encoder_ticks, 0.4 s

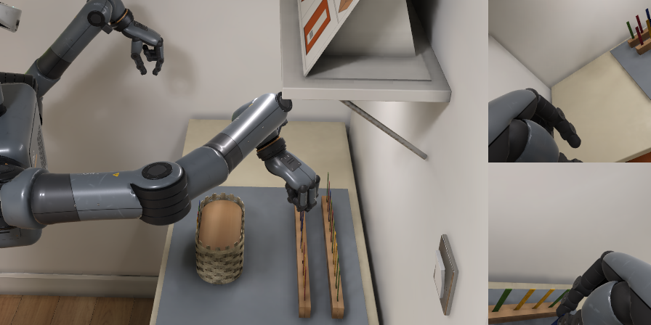R joints 90 40 -74 72 -125 95 -83, 675 -98 200, 9 -2 -100, 65 -76 7, 0, tips 16 41 123, 24 52 125, 6 44 72, -13 40 64. L joints -12 57 51 133 75 -102 14, 384 469 281, 0 0 -100, -100 0 0, 5, tips 17 -32 124, 25 -61 125, 6 -44 75, -13 -40 67. Torso joints 593. Base. Camera 332 -1339 1134, 14 83 -54, 99 -17 0
3073,2509,1204,2866,627,3126,1108,0,16,41,123,24,52,125,6,44,72,-13,40,64,1909,2691,2626,3566,2898,889,2202,5,17,-32,124,25,-61,125,6,-44,75,-13,-40,67,593,0,0,2048

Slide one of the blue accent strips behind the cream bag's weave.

3163,2578,1208,3033,727,3242,1182,0,19,50,120,23,43,121,6,44,68,-13,40,60,1912,2695,2627,3564,2901,886,2203,4,17,-32,124,25,-62,125,6,-44,75,-13,-40,66,590,0,0,2048
